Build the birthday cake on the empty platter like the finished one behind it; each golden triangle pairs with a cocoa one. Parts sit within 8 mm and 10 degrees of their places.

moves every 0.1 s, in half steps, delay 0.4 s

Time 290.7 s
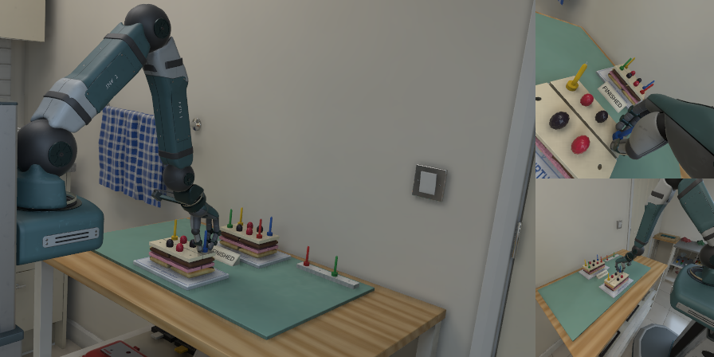C511 R470620605506600500559496581020t516529625i524564625m507564625e434485557

R500482500
R500472500
R500464500
R499458498
R500456500
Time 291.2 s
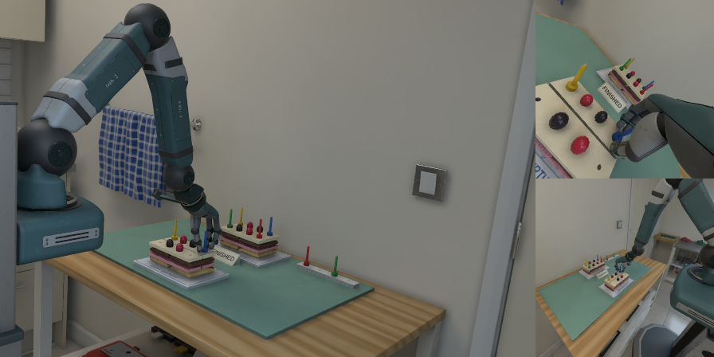C511 R470619605506600500559496581023t515528625i524566625m507566626e433484555

R500462500
R500470500
R500484500
hold
hold
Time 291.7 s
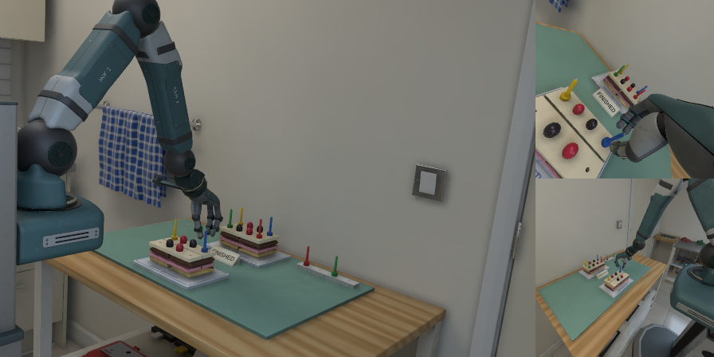C511 R470610605506600500559496581023t515528624i524566625m507566626e428478550

R516490507t500498500i500502500m499502500
R532480513500504500500
R554484523498506501500m500502500
R575494531498508501500
R591504538498508501500
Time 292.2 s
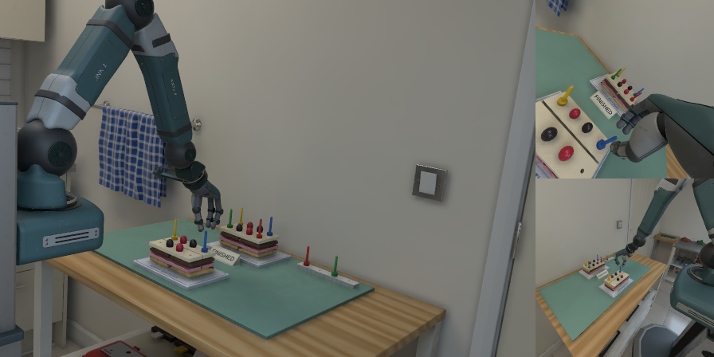C511 R470605605506600500559496581023t515528624i524566625m507566626e426476547

R599508543500508500500
R603512542500508500500
R603516542500508500500
R604520544500508500500
R603522542500506500500
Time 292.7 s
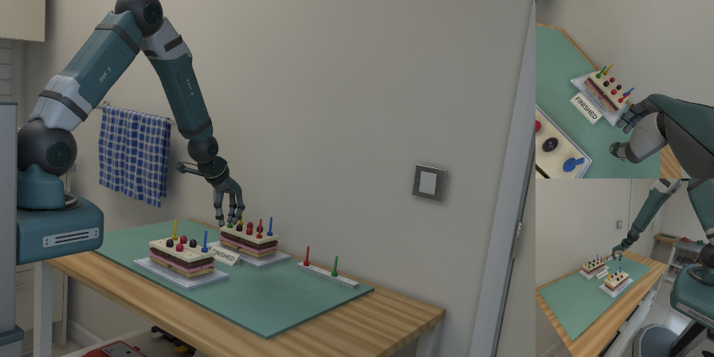C511 R488603613505600498564498577027t515526624i524568625m507568626e435482551

R603524542500506500500
R601528541502506499500
R601532541502506499500
R595538540
R579548533501502497500
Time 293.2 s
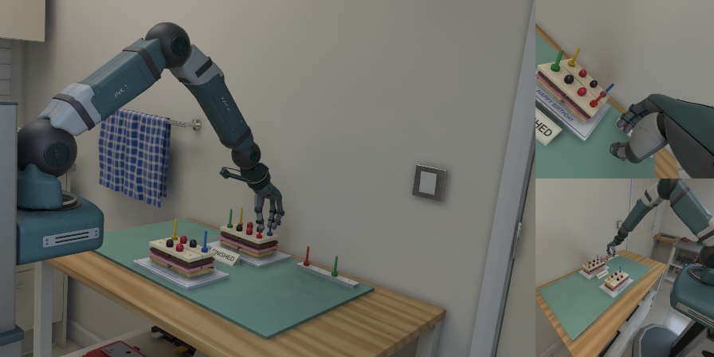C511 R514608624504600497569499573027t515526624i524568625m507568626e447496558

R560556524502502499500
R532552513
R512542504
R503528501
R499520498
